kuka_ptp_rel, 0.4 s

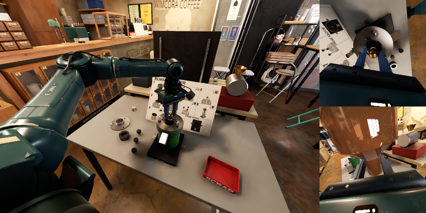R joints 89 69 -105 78 13 59 71, 553 -301 276, 41 91 1, 91 -41 0, 42. L joints 106 41 -104 93 102 -86 -69, 495 198 201, 0 0 -100, -87 49 0, 34. Torso joints 346. Base. Head 29 35. Camera 107 42 532, 72 39 -57, 48 -88 0

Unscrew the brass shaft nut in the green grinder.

R: GRIP(31.8)
L: PTP_REL {A1 -1.16, A2 0.17, A3 1.75, A4 -0.01, A5 -0.91, A6 -1.08, A7 -47.49}
